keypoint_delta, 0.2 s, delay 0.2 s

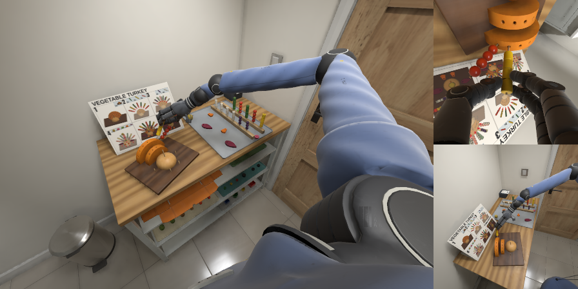R -286 504 699, -82 57 -2, -43 -64 -63, 10, tips 0 -16 176, 15 16 177, -15 16 178. Base. Camera 664, 0 69 72, 100 0 0

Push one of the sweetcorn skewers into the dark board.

R496507495497494494505506506t500522490i500484494m500481492 B500500500
